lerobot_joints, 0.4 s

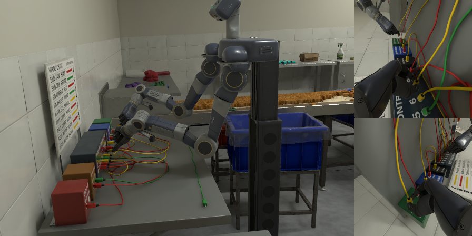R joints 31 41 8 62 36 -89 -145, 601 -425 70, 70 -22 -68, 1 96 -30, 2, tips 15 35 124, 16 59 125, 7 45 64, -10 42 56, -22 42 51. L joints -10 26 -9 80 29 -56 -89, 599 -14 70, 70 2 -71, -3 100 0, 2, tips 16 -36 124, 17 -59 125, 6 -45 63, -10 -43 56, -22 -41 51. Torso joints 645. Base. Camera 406 1492 589, -7 -97 -25, -100 8 -5
{"right_j1.pos": 31.1, "right_j2.pos": 41.4, "right_j3.pos": 8.4, "right_j4.pos": 62.2, "right_j5.pos": 36.3, "right_j6.pos": -88.5, "right_j7.pos": -145.2, "right_grip.pos": 2, "right_thumb_x.pos": 15.1, "right_thumb_y.pos": 35.1, "right_thumb_z.pos": 123.6, "right_index_x.pos": 15.8, "right_index_y.pos": 58.8, "right_index_z.pos": 124.5, "right_middle_x.pos": 6.6, "right_middle_y.pos": 44.7, "right_middle_z.pos": 63.6, "right_ring_x.pos": -10.3, "right_ring_y.pos": 41.9, "right_ring_z.pos": 55.8, "right_little_x.pos": -21.7, "right_little_y.pos": 42.2, "right_little_z.pos": 50.6, "left_j1.pos": -10.3, "left_j2.pos": 25.9, "left_j3.pos": -9.0, "left_j4.pos": 80.5, "left_j5.pos": 29.5, "left_j6.pos": -56.2, "left_j7.pos": -89.1, "left_grip.pos": 2, "left_thumb_x.pos": 16.0, "left_thumb_y.pos": -35.6, "left_thumb_z.pos": 123.9, "left_index_x.pos": 17.1, "left_index_y.pos": -59.1, "left_index_z.pos": 125.4, "left_middle_x.pos": 6.4, "left_middle_y.pos": -45.2, "left_middle_z.pos": 62.9, "left_ring_x.pos": -10.1, "left_ring_y.pos": -43.1, "left_ring_z.pos": 55.8, "left_little_x.pos": -21.8, "left_little_y.pos": -41.4, "left_little_z.pos": 51.1, "t1.pos": 645.3, "forward.pos": 0.0, "left.pos": 0.0, "turn_left.pos": 0.0}

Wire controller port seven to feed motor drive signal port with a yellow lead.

{"right_j1.pos": 31.0, "right_j2.pos": 43.2, "right_j3.pos": 8.1, "right_j4.pos": 56.7, "right_j5.pos": 36.6, "right_j6.pos": -86.0, "right_j7.pos": -147.8, "right_grip.pos": 0, "right_thumb_x.pos": 16.8, "right_thumb_y.pos": 48.2, "right_thumb_z.pos": 119.4, "right_index_x.pos": 17.6, "right_index_y.pos": 46.7, "right_index_z.pos": 120.2, "right_middle_x.pos": 6.5, "right_middle_y.pos": 44.2, "right_middle_z.pos": 63.6, "right_ring_x.pos": -10.0, "right_ring_y.pos": 41.7, "right_ring_z.pos": 56.4, "right_little_x.pos": -21.1, "right_little_y.pos": 41.5, "right_little_z.pos": 50.8, "left_j1.pos": -10.2, "left_j2.pos": 27.3, "left_j3.pos": -9.0, "left_j4.pos": 76.0, "left_j5.pos": 31.2, "left_j6.pos": -53.8, "left_j7.pos": -91.5, "left_grip.pos": 1, "left_thumb_x.pos": 18.1, "left_thumb_y.pos": -49.5, "left_thumb_z.pos": 118.9, "left_index_x.pos": 18.6, "left_index_y.pos": -45.2, "left_index_z.pos": 120.1, "left_middle_x.pos": 6.4, "left_middle_y.pos": -44.5, "left_middle_z.pos": 62.8, "left_ring_x.pos": -10.4, "left_ring_y.pos": -42.5, "left_ring_z.pos": 56.0, "left_little_x.pos": -21.4, "left_little_y.pos": -41.4, "left_little_z.pos": 51.1, "t1.pos": 645.3, "forward.pos": 0.2, "left.pos": 0.0, "turn_left.pos": 0.0}
